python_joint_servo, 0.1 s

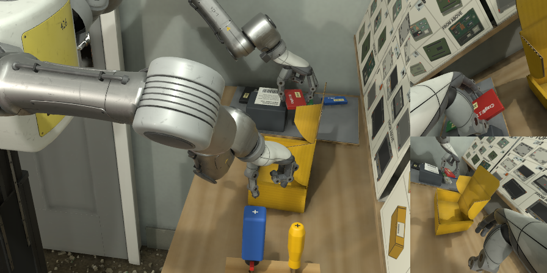R joints 95 39 -120 116 14 -34 108, 567 54 152, 0 9 -100, 76 65 6, 55, tips 13 16 134, 25 86 135, 6 87 135, -11 44 71. L joints 48 89 -79 111 34 -40 80, 608 516 134, 1 0 -100, -98 -21 -1, 51, tips 13 -16 134, 26 -82 135, 7 -83 135, -11 -46 60. Torso joints 828. Base. Camera 612 -914 880, -16 83 -53, 98 18 -1
right.servo_j([1.651, 0.686, -2.096, 2.019, 0.249, -0.596, 1.892])
right.gripper.move(0.055)
right.move_thumb(0.013, 0.016, 0.134)
right.move_index(0.025, 0.086, 0.135)
right.move_middle(0.006, 0.087, 0.135)
right.move_ring(-0.011, 0.044, 0.071)
left.servo_j([0.832, 1.549, -1.378, 1.934, 0.600, -0.689, 1.395])
left.gripper.move(0.051)
left.move_thumb(0.013, -0.016, 0.134)
left.move_index(0.026, -0.082, 0.135)
left.move_middle(0.007, -0.083, 0.135)
left.move_ring(-0.011, -0.046, 0.060)
torso.move(0.828)
base.move(0.000, 0.000, 0.000)

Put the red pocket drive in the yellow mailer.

right.servo_j([1.650, 0.686, -2.096, 2.018, 0.249, -0.596, 1.891])
right.move_thumb(0.013, 0.015, 0.134)
right.move_index(0.026, 0.086, 0.135)
right.move_middle(0.006, 0.086, 0.135)
left.servo_j([0.753, 1.600, -1.356, 2.094, 0.481, -0.749, 1.505])
left.gripper.move(0.036)
left.move_thumb(0.014, -0.039, 0.130)
left.move_index(0.025, -0.071, 0.133)
left.move_middle(0.007, -0.072, 0.132)
